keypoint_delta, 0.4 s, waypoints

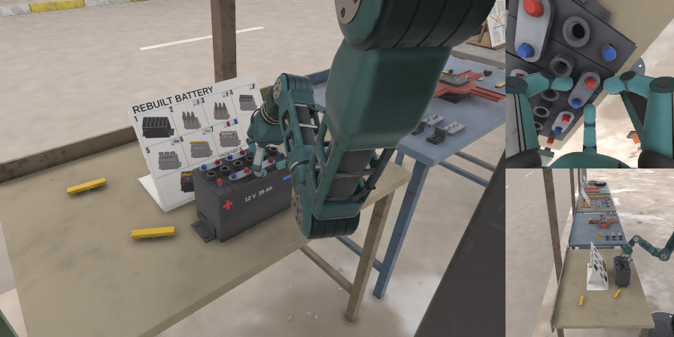R 40 510 725, 0 100 0, 59 0 -81, 45, tips 0 -34 137, 25 15 136, -25 15 136. Base. Camera 664, 0 57 82, 100 -1 0

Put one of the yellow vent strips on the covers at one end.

R476462494497500500507499496t500503500i501501500m499501500 B500500500
